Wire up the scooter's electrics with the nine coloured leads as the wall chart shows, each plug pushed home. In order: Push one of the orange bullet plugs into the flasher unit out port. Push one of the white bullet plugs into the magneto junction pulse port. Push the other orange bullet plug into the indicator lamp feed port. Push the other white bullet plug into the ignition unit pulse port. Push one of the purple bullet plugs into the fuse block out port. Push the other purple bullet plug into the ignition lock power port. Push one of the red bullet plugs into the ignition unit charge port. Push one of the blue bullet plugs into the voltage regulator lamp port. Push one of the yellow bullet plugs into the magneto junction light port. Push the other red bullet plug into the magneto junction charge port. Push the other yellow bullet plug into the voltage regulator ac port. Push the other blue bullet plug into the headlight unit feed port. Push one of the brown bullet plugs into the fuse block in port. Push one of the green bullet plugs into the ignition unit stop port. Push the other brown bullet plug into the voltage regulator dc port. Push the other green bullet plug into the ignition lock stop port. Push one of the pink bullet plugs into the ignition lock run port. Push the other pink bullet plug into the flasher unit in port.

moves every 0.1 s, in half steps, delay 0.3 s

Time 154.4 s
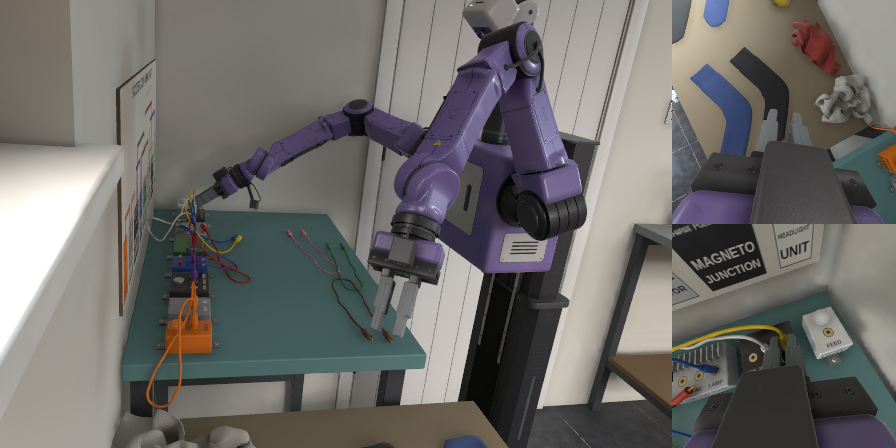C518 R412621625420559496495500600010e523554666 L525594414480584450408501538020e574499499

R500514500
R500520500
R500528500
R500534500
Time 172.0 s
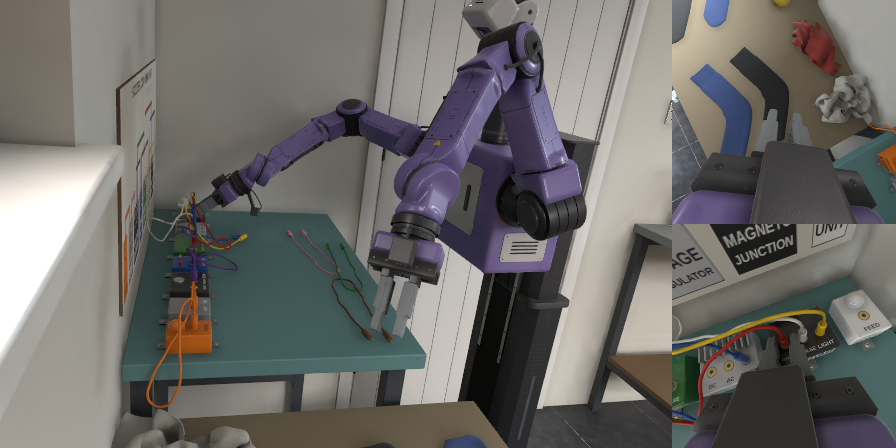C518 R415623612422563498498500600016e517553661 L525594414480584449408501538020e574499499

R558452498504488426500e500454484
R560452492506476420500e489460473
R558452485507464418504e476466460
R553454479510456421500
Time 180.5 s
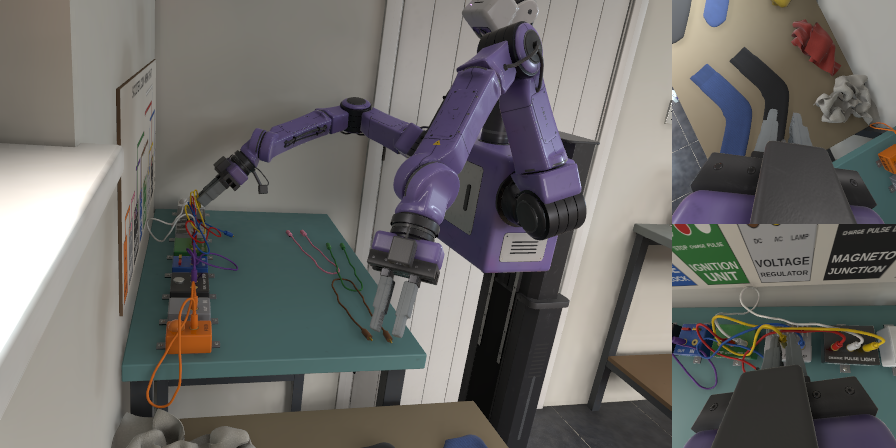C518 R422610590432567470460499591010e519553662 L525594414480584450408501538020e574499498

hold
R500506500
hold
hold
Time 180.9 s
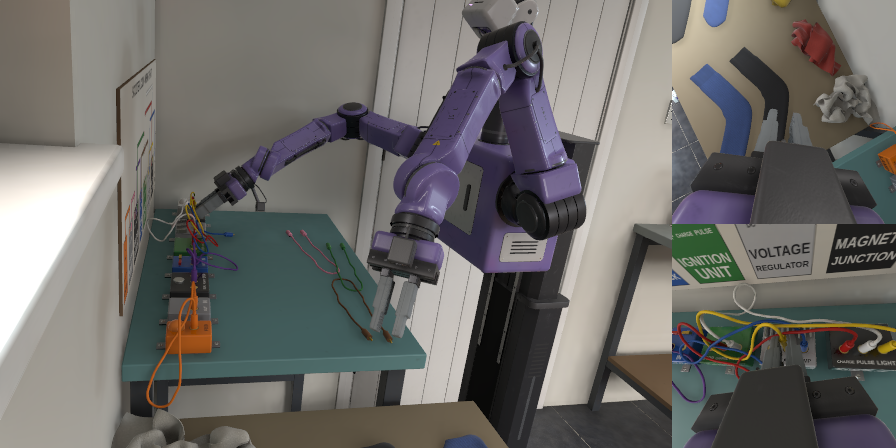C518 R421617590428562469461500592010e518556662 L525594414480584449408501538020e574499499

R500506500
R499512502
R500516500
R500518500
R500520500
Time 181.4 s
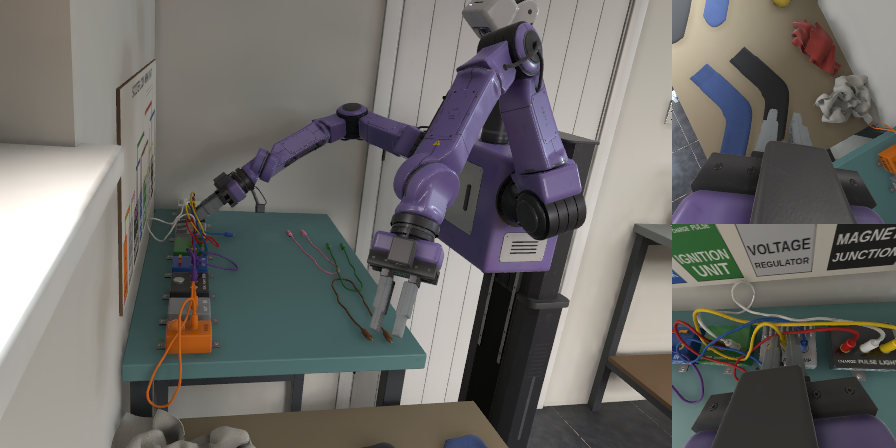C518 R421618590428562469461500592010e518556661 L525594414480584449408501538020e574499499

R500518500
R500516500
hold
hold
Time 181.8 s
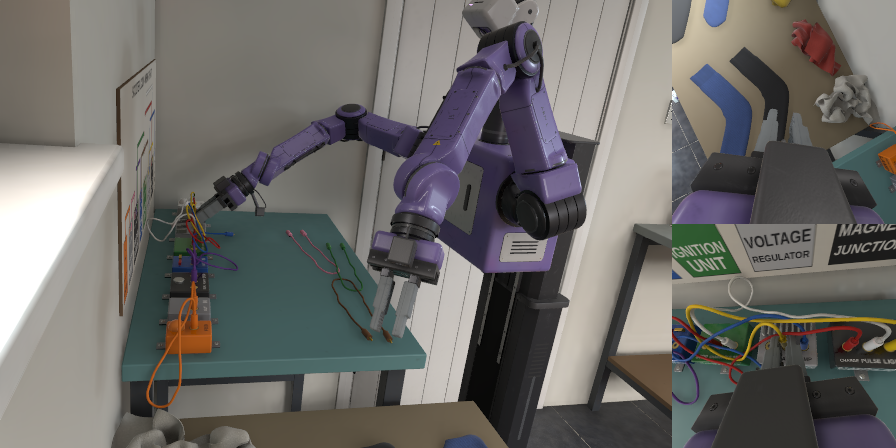C518 R421620590427562469461500592010e517557661 L525594414480584449408501538020e574499499

hold
R500516500
R500522500
R500530500
R500536500
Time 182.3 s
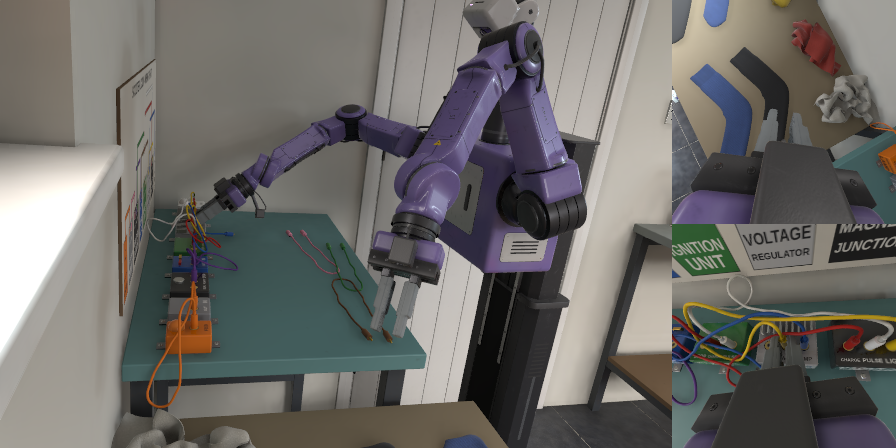C518 R421621590427561469461500592010e517557661 L525594414480584449408501538020e574499498

R500536500
hold
hold
hold
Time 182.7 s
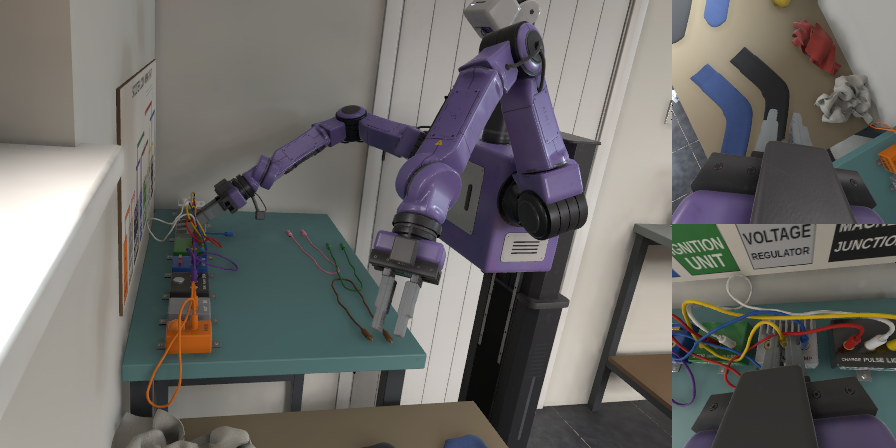C518 R421622590426560469461500592010e517558661 L526594414479584449408500538020e574499498

R500528500
hold
hold
R500514500
R500504500
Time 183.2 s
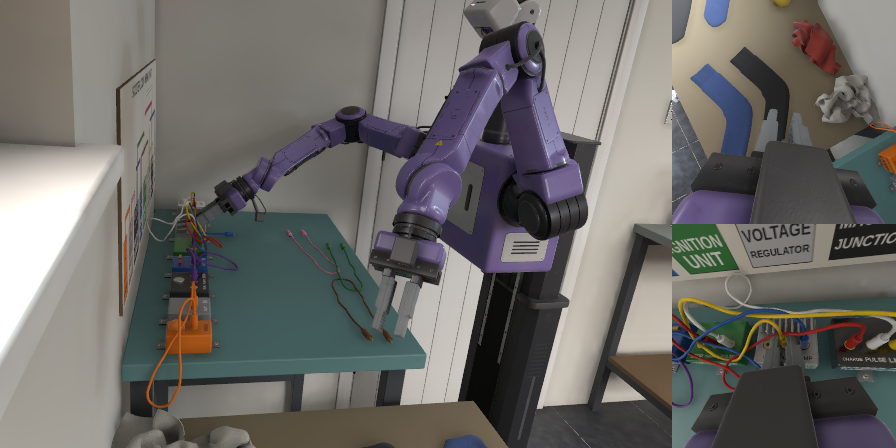C518 R421623590426559469461500592010e517559661 L526594414479584450408500538020e574499498

R500502500
hold
hold
R500502500501500498510
R500502500501500498506
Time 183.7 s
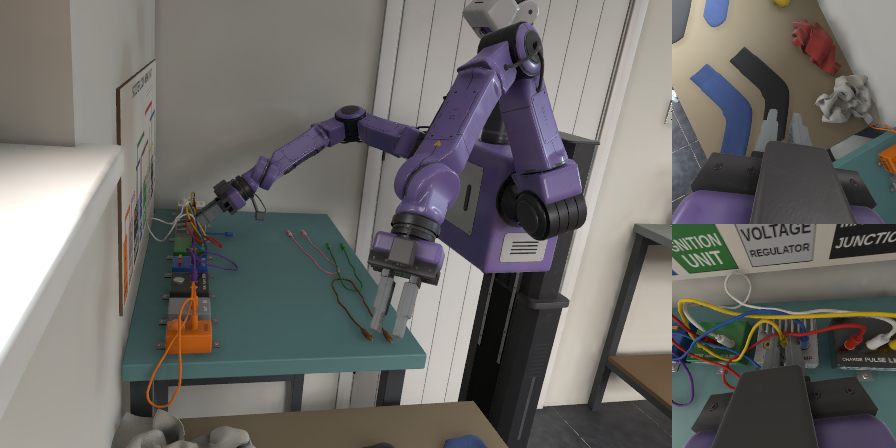C518 R421623590427561469461500592010e517558661 L525594414480584450408501538020e574499498

R502496501
R515484507
R533472514500500497500
R543466520505492484500
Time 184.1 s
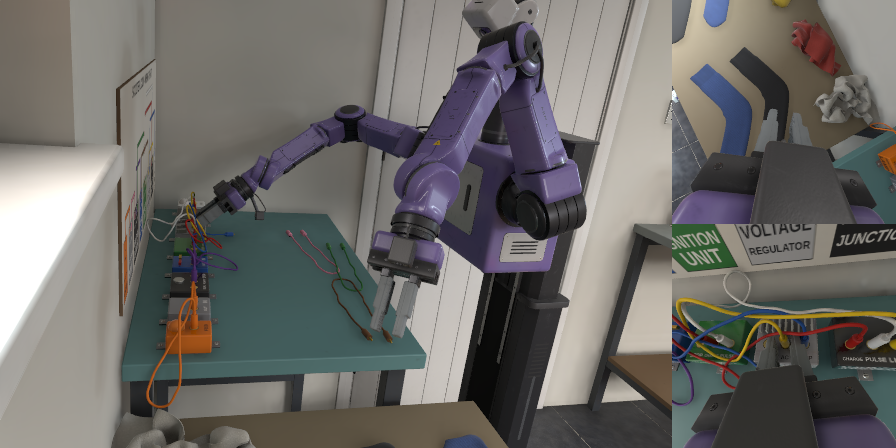C518 R421623590428562469461500592020e517558661 L525594414480584449408501538020e574499499

R546464522514484467500
R543466520525474451500
R543470517532466438504e485454475
R545474511539460433500
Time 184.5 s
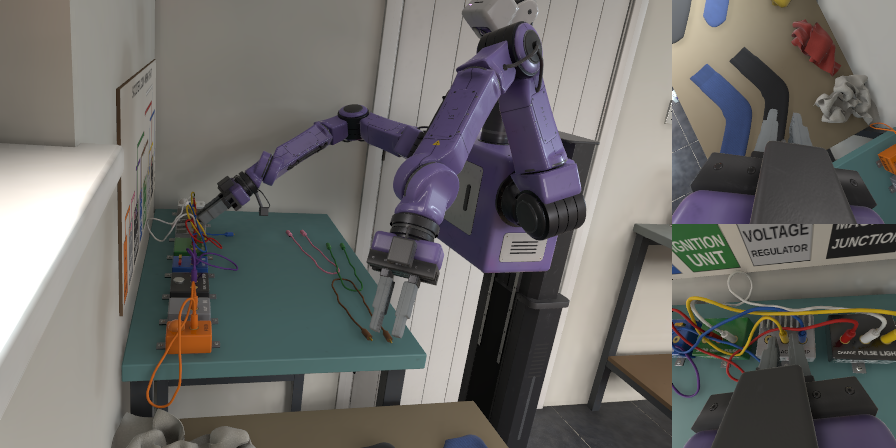C518 R424620591429563469460500592016e520557664 L525594414480584450408501538020e574499499

R546478507541458433500
R545486505546456434500
R542498506549458437500
R533512506553458438500
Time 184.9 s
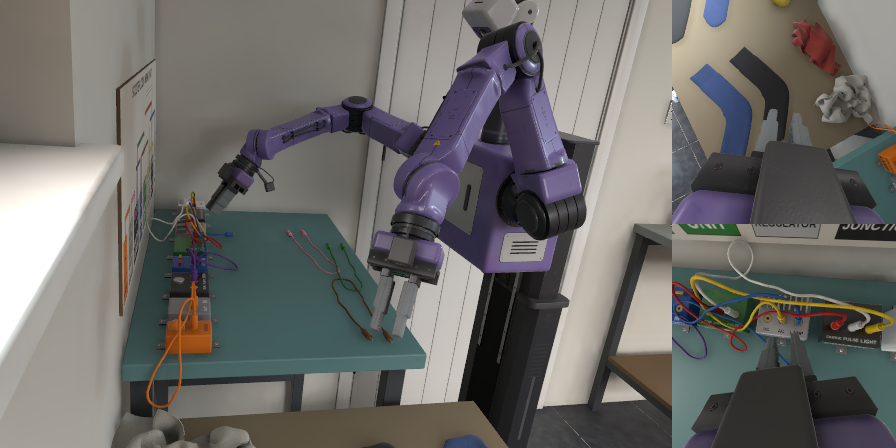C518 R431616595454584472448499585020e520550662 L525594414480584449408501538020e574499499

R525522510557458443500
R517528511560458445500e432508362
R513532513562460450500
R511534512553466460500
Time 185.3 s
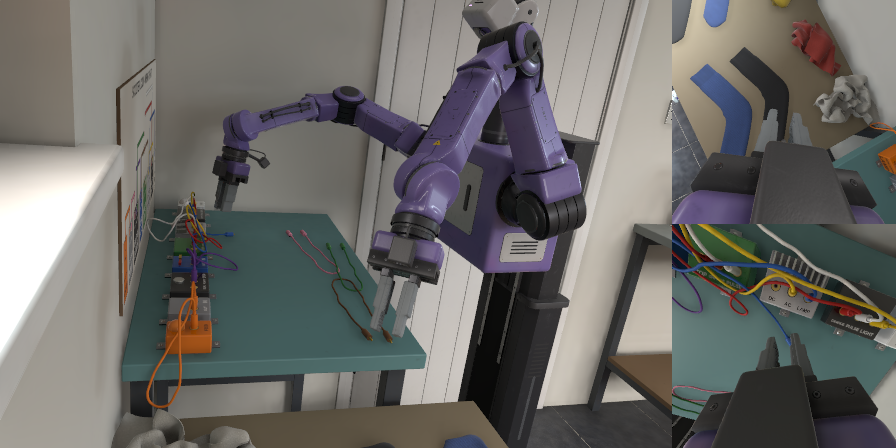C518 R437615597490599489430500571020e511543649 L525594414480584449408501538020e574499499

R510536510540476473500
R507528508523486485500
hold
hold
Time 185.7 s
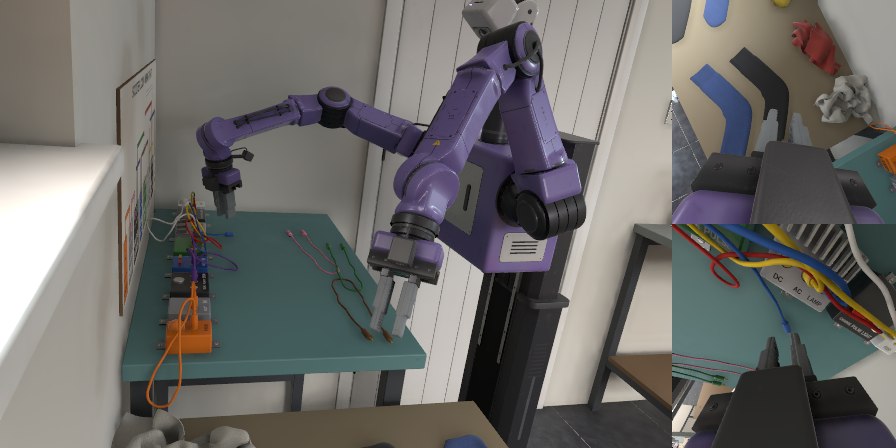C518 R439619599516596521417502555020e501545628 L525594414480584449408501538020e574499499

R502502501503498500500
R500502500
hold
R500502500
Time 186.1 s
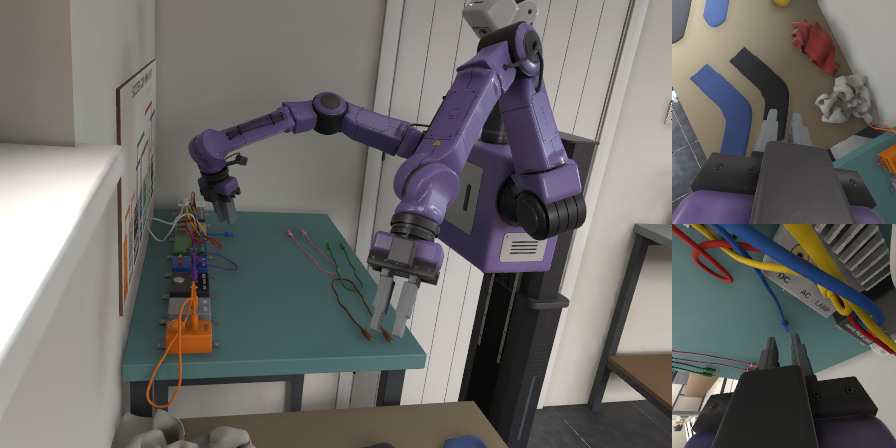C518 R440623600521593531414503550020e499548622 L525594414480584449408501538020e574499499

R502512507500498503500
R503528513502498504500
R505540517502496504500
R503546515
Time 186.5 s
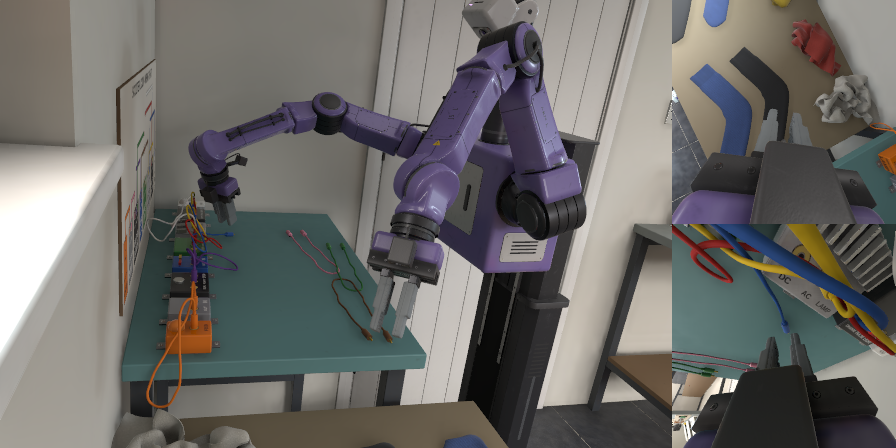C518 R440623600521592532413502550020e499548622 L525594414480584450408501538020e574499499

R502540510500498503500
R501532506
hold
R502510501
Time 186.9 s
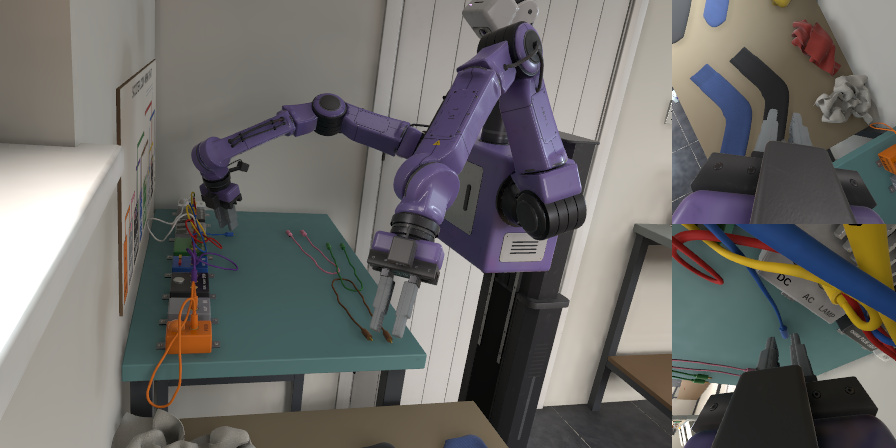C518 R441628602519593533412500548020e499549623 L525594414480584449408501538020e574499499

hold
hold
hold
R500500500500500500480
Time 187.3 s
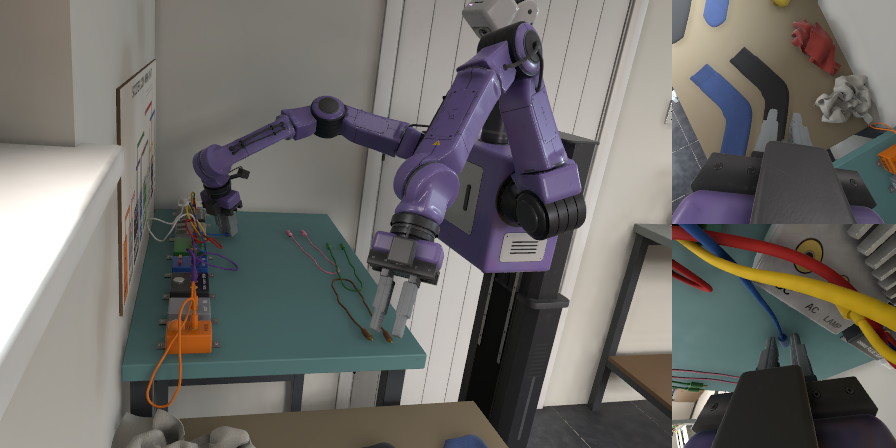C518 R441632602518593533412499548020e499550624 L525594414480584450408501538020e574499499

hold
hold
hold
hold
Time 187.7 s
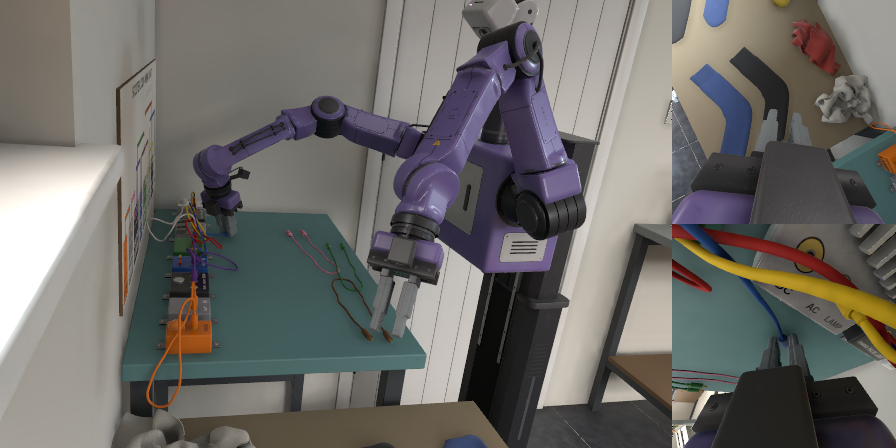C518 R441632602518593533412499548011e499550624 L525594414480584449408501538020e574499499

hold
R502480504497502500500
R502458507496504502500
R504444511488514506500e516472541
R504440511482524509500e521472553
R503446513479534514500
R500450516476538517500
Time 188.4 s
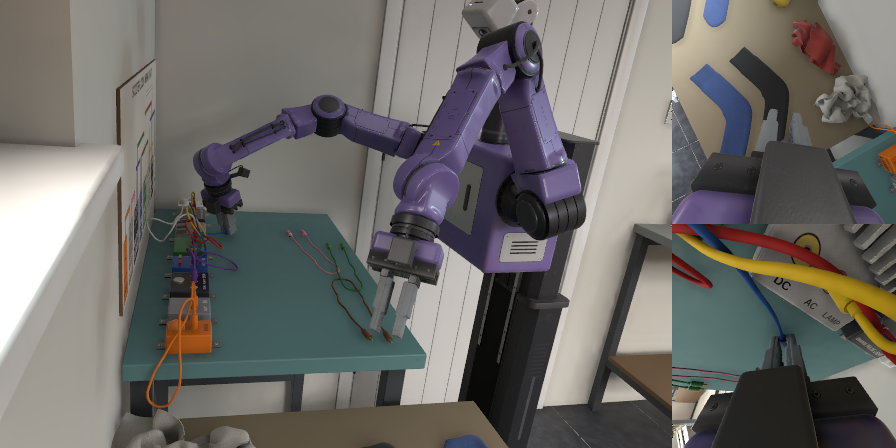C518 R441630603518593532413500549010e499549625 L525594414480584450408501538020e574499499

R497454516476540520500
R496458517475540521500
R494460521477540522500
R491462524478538524500
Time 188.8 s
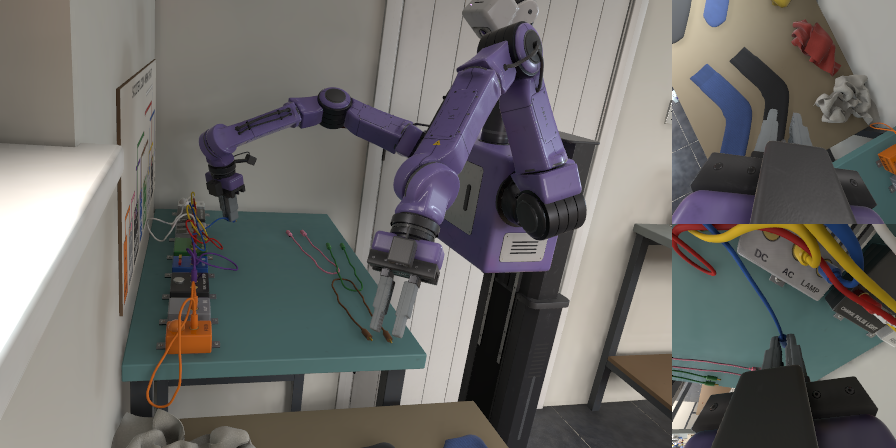C518 R441621605515597521421500561010e503545634 L525594414480584449408501538020e574499498

R487464526480538525500
R486466527480538525500
R484470529481540526500
R482472532484540526500e541508557
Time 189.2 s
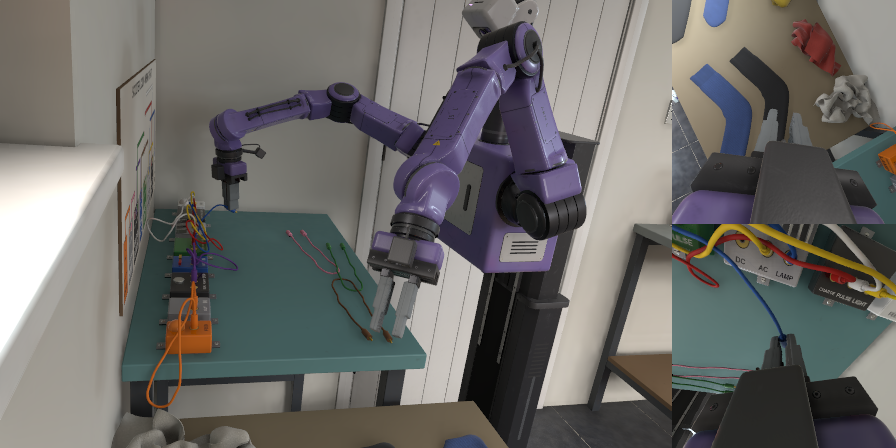C518 R440615608506600506436500577010e509541644 L525594414480584450408501538020e574499498

R479476532486540527500
R478478534487540528500
R475480534489540530500
R474482535490540531500
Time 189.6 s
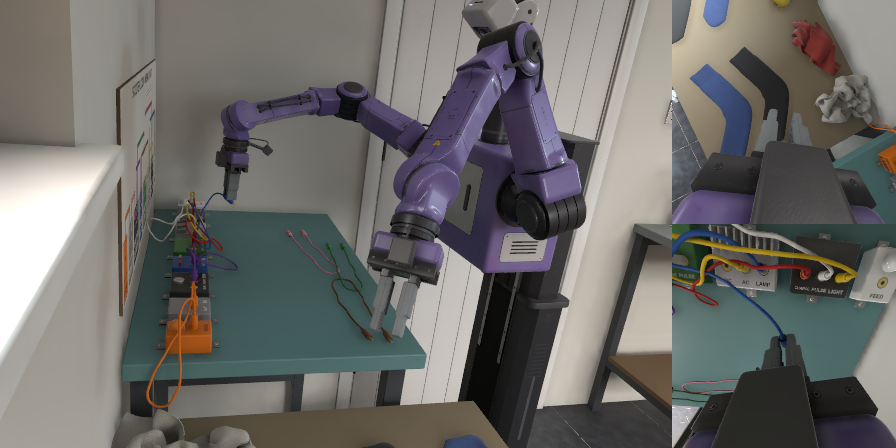C518 R438610612493600496453500588010e515541653 L525594414480584450408501538020e574499498

R474484535492538532500
R473488537495538532500
R473490537495538532500
R470494537498538532500
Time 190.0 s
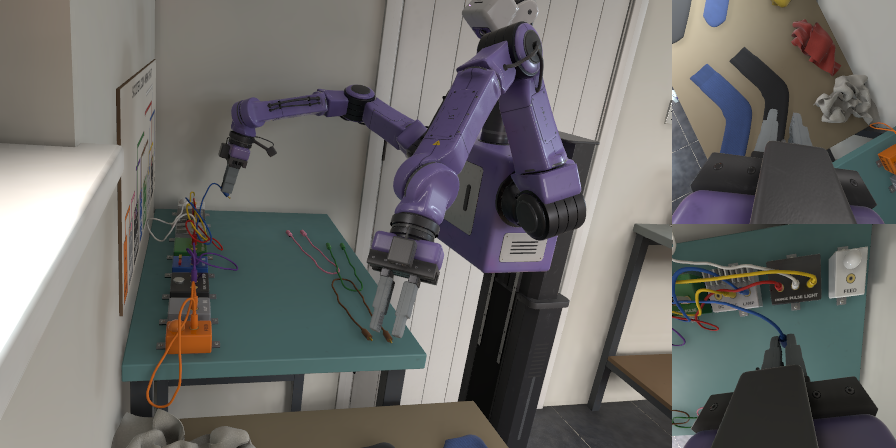C518 R434607617476597493473500596010e521543660 L525594414480584450408501538020e574499499

R467494540499534527500
R469496542500526523500
R476496532500518513500e502514507
R486498520e502508504
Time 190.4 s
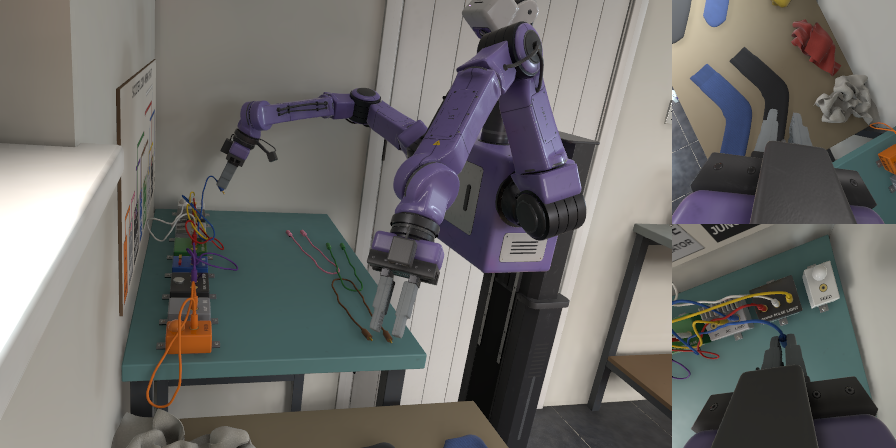C518 R430605623459591497494500600010e525545665 L525594414480584450408501538020e574499499

R494498508500504503500
R497500503
hold
hold
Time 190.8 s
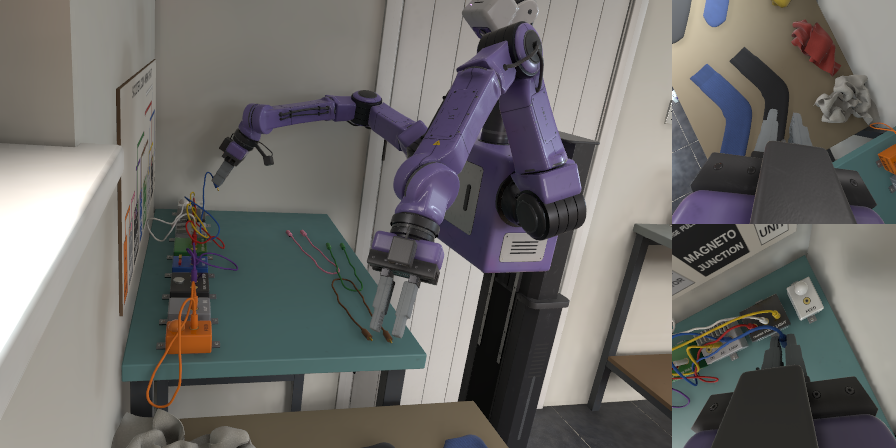C518 R426605628451587502505500600010e526547666 L525594414480584449408501538020e574499499

R484500513501508508500
R471500526503518515500
R457502537504528524500
R450506542504534529500
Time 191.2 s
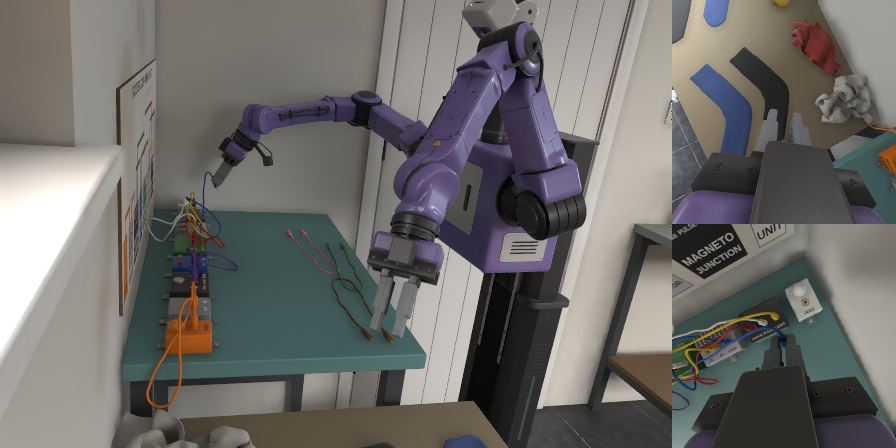C518 R426605629450587503506500600010e526547667 L525594414480584450408501538020e574499499

R448512542506538533500
R448518542509538536500
R450526539512540536500
R455536533513538534500e458502460
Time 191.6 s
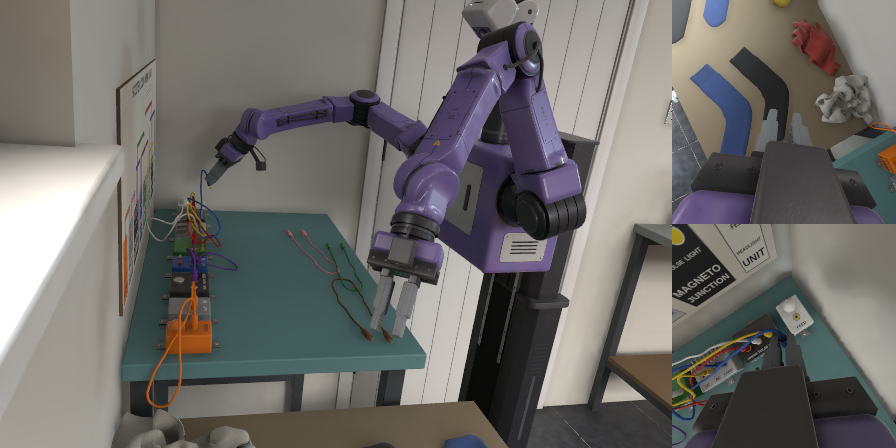C518 R419606634442580512520500598010e525546665 L525594414480584449408501538020e574499499

R463546527510532529500
R472554519508524522500
R481550513506516515500
R489540507
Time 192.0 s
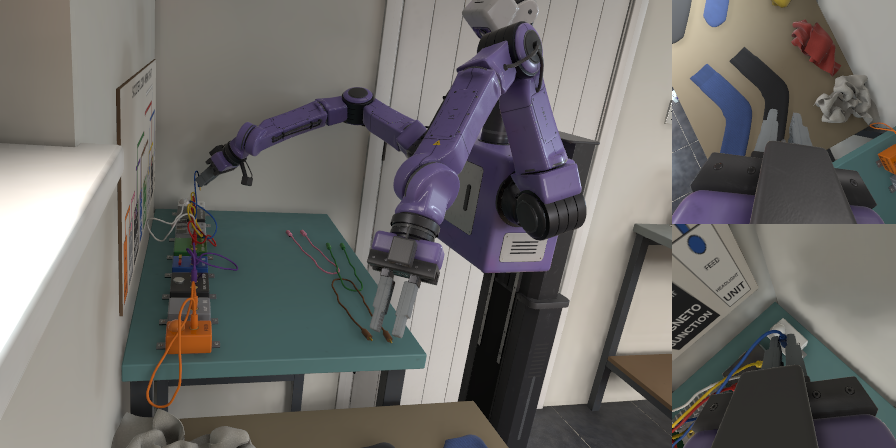C518 R412610640433568530540499592010e520545661 L525594414480584449408501538020e574499499

R495526503
hold
hold
hold
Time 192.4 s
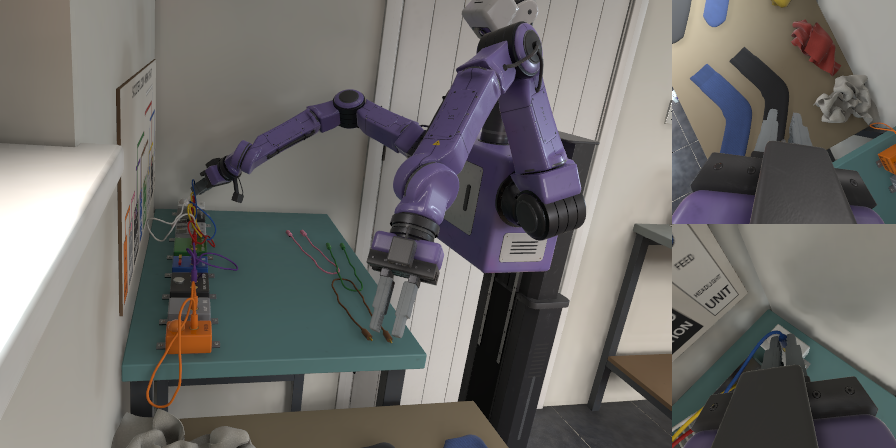C518 R408617642431561538548500588010e515547655 L525594414480584449408501538020e574499499

hold
R499504502502500504500
R499508502505500507500
R499512502505500507500
R499516502503500505500
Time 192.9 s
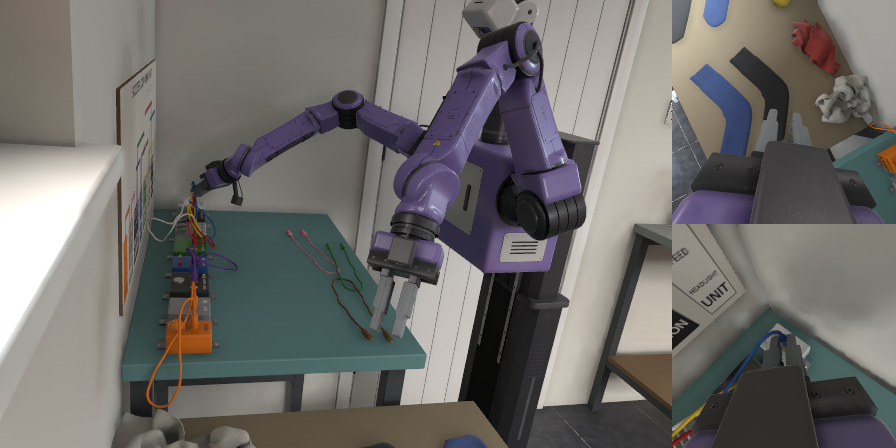C518 R408618642430561538548500588010e514547655 L525594414480584449408501538020e574499499

R500518500
R500518500
hold
hold
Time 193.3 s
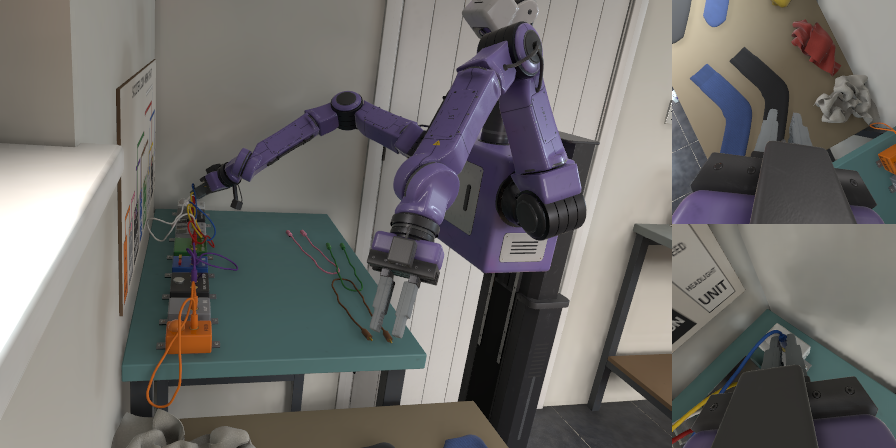C518 R408620643428558540548500588010e513548654 L525594414480584449408501538020e574499499

hold
hold
hold
R500514503
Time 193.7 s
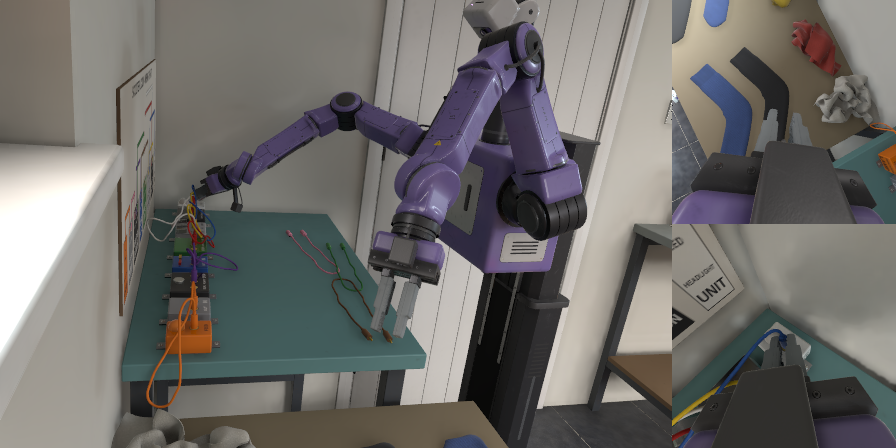C518 R408621642428556540548500588010e513549654 L525594414480584450408500538020e574499499

R500520503
R500528503
R499534502
R499534502
hold
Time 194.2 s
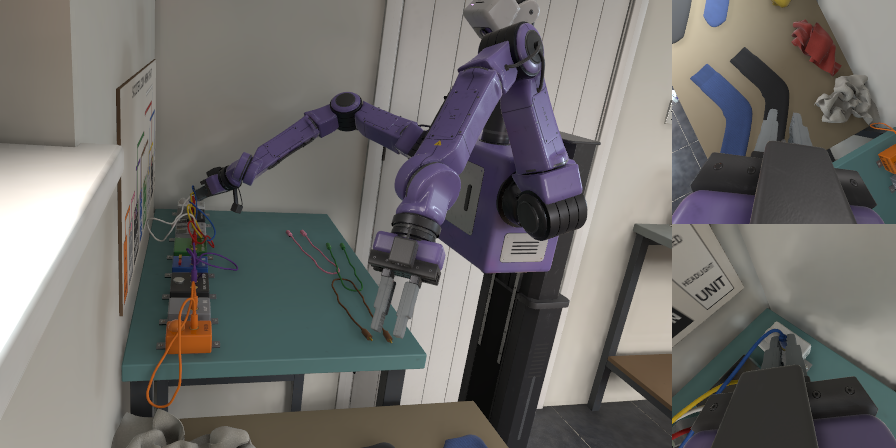C518 R408622642427556540548500588010e512549653 L525594414480584450408500538020e574499499

hold
hold
hold
R500512503
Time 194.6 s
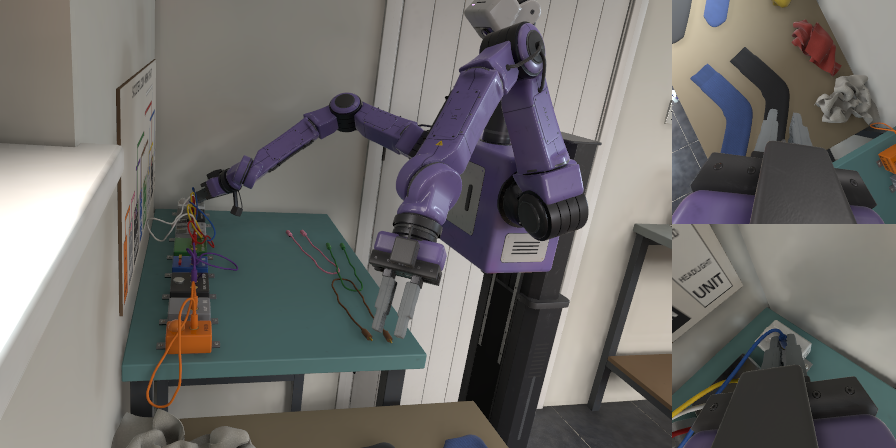C518 R408623642427554541548500587010e512550653 L526594414479584450408500538020e574499499

R500500503
R499498502
R499498502
R499498502
R499498502500500500510
R499498502500500500506
